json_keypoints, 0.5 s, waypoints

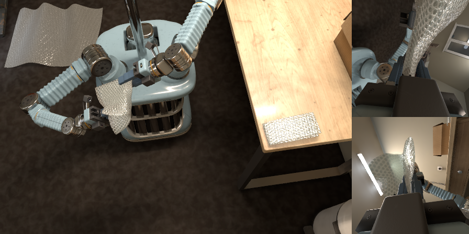R 432 -87 898, 1 86 51, 0 51 -86, 9. L 344 -48 923, 0 -87 -50, 0 -50 87, 33. Camera 950 89 1930, -40 2 -91, 14 99 -4
{"right": {"points": [431.3, -190.2, 837.2, 432.0, -94.1, 910.4, 431.9, -79.5, 885.6]}, "left": {"points": [344.4, 56.4, 982.8, 344.3, -60.9, 946.2, 344.5, -34.3, 899.9]}}

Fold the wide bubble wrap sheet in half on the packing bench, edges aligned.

{"right": {"points": [431.3, -190.1, 837.1, 432.0, -93.2, 909.0, 431.9, -80.3, 887.1]}, "left": {"points": [357.3, 55.9, 982.7, 357.2, -70.6, 962.0, 357.4, -25.5, 883.7]}}
